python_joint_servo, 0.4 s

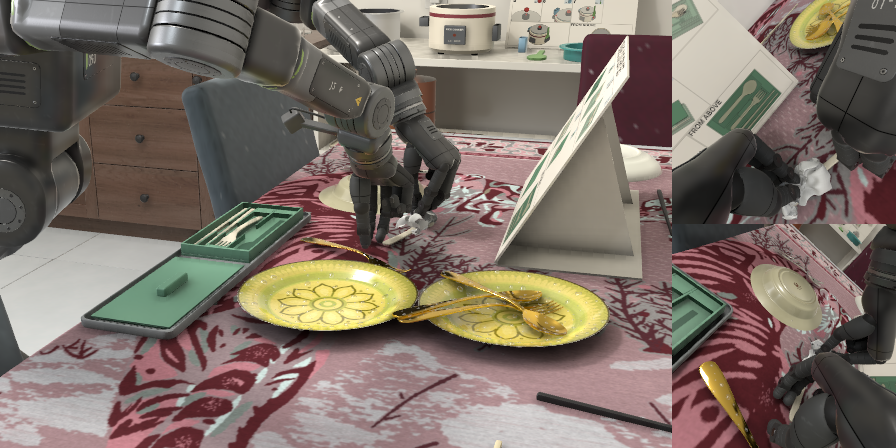R joints 98 36 -117 96 99 -34 -16, 488 -87 770, -3 -9 -100, 34 94 -9, 23, tips 15 28 124, 24 66 126, 7 66 126, -10 41 66, -22 39 60. L joints 94 19 -109 80 73 -46 39, 569 13 780, -12 6 -99, -83 54 13, 0, tips 19 -39 125, 25 -50 126, 6 -42 123, -10 -43 56, -22 -42 51. Torso joints 227. Base. Camera 479 -1302 1197, -3 95 -32, 100 3 -1
right.servo_j([1.716, 0.623, -2.037, 1.676, 1.720, -0.587, -0.284])
right.gripper.move(0.023)
right.move_thumb(0.015, 0.028, 0.124)
right.move_index(0.024, 0.066, 0.126)
right.move_middle(0.007, 0.066, 0.126)
right.move_ring(-0.010, 0.041, 0.066)
right.move_little(-0.022, 0.039, 0.060)
left.servo_j([1.647, 0.328, -1.899, 1.401, 1.273, -0.797, 0.684])
left.gripper.move(0.000)
left.move_thumb(0.019, -0.039, 0.125)
left.move_index(0.025, -0.050, 0.126)
left.move_middle(0.006, -0.042, 0.123)
left.move_ring(-0.010, -0.043, 0.056)
left.move_little(-0.022, -0.042, 0.051)
torso.move(0.227)
base.move(0.000, 0.000, 0.000)

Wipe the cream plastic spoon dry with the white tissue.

right.servo_j([1.715, 0.623, -2.037, 1.675, 1.721, -0.587, -0.285])
right.gripper.move(0.024)
right.move_thumb(0.015, 0.027, 0.124)
right.move_little(-0.021, 0.039, 0.060)
left.servo_j([1.731, 0.521, -1.825, 1.530, 1.401, -0.749, 0.583])
left.move_thumb(0.016, -0.052, 0.121)
left.move_index(0.022, -0.043, 0.124)
left.move_middle(0.006, -0.041, 0.123)
left.move_little(-0.021, -0.041, 0.051)
